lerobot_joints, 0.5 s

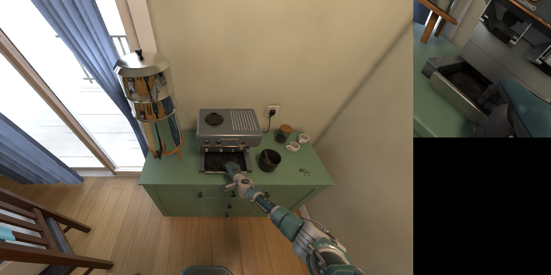R joints 23 26 -53 61 -45 -11 94, 603 -120 795, 37 15 -92, 90 19 39, 34, tips 15 22 124, 21 71 125, 4 71 126, -13 72 122, -28 74 109. Torso joints 885. Base. Head 0 47. Camera 133 -3 1606, 68 0 -73, 0 -100 0
{"j1.pos": 22.7, "j2.pos": 25.7, "j3.pos": -52.9, "j4.pos": 60.5, "j5.pos": -44.9, "j6.pos": -11.3, "j7.pos": 94.0, "grip.pos": 35, "thumb_x.pos": 15.0, "thumb_y.pos": 22.2, "thumb_z.pos": 124.1, "index_x.pos": 20.6, "index_y.pos": 71.2, "index_z.pos": 125.4, "middle_x.pos": 4.1, "middle_y.pos": 71.2, "middle_z.pos": 125.5, "ring_x.pos": -12.5, "ring_y.pos": 71.8, "ring_z.pos": 121.8, "little_x.pos": -27.6, "little_y.pos": 74.2, "little_z.pos": 109.3, "t1.pos": 885.2, "forward.pos": 0.0, "left.pos": 0.0, "turn_left.pos": 0.0, "pan.pos": 0.1, "tilt.pos": 47.0}

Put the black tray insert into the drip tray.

{"j1.pos": 25.5, "j2.pos": 42.2, "j3.pos": -66.7, "j4.pos": 85.9, "j5.pos": -28.5, "j6.pos": -24.1, "j7.pos": 89.5, "grip.pos": 35, "thumb_x.pos": 14.9, "thumb_y.pos": 22.4, "thumb_z.pos": 124.1, "index_x.pos": 20.6, "index_y.pos": 71.1, "index_z.pos": 125.4, "middle_x.pos": 4.1, "middle_y.pos": 71.1, "middle_z.pos": 125.6, "ring_x.pos": -12.5, "ring_y.pos": 71.9, "ring_z.pos": 121.8, "little_x.pos": -28.0, "little_y.pos": 74.3, "little_z.pos": 109.1, "t1.pos": 885.5, "forward.pos": 0.1, "left.pos": -0.1, "turn_left.pos": 0.0, "pan.pos": 0.1, "tilt.pos": 47.0}
